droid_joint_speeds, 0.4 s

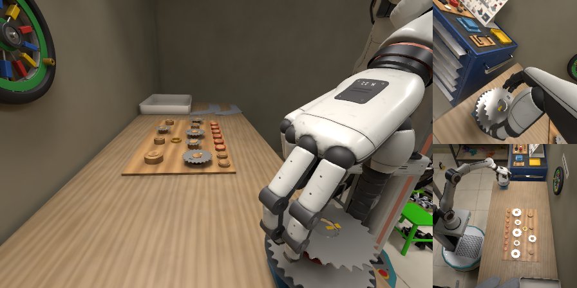R joints -61 30 82 -46 48 43, 468 612 130, 1 1 -100, 91 42 1, 108, tips 22 1 176, 34 131 178, 9 130 178, -14 61 79, -31 59 72. Torso joints 476. Base. Camera 611 808 319, 1 -92 -39, -100 -3 3

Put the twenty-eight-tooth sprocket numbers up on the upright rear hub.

[0.00, 0.01, 0.00, 0.00, -0.02, 0.02, 0.31, 0.000, 0.000, 0.000, 0.000, 0.000, 0.000, 0.000, 0.000, 0.000, 0.000, 0.000, 0.000, 0.000, 0.000, 0.000, 0.000, 0.000, 0.000, 0.000]
